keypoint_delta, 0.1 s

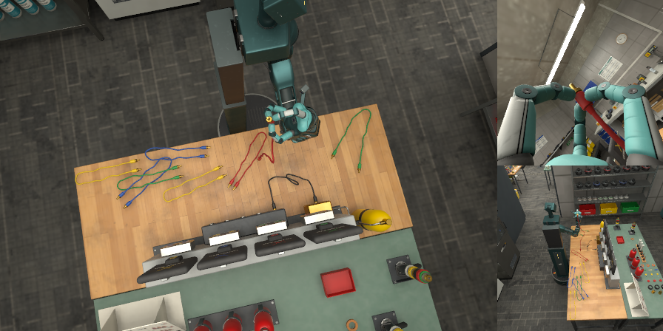R 59 754 237, -83 -53 -18, -52 85 -11, 17, tips 0 -17 136, 15 8 135, -15 8 134. Base. Camera 1482, 0 99 14, 100 0 0

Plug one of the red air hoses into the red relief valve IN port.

R500500500493513498508487502t500501500i488498493m512498493 B500500500
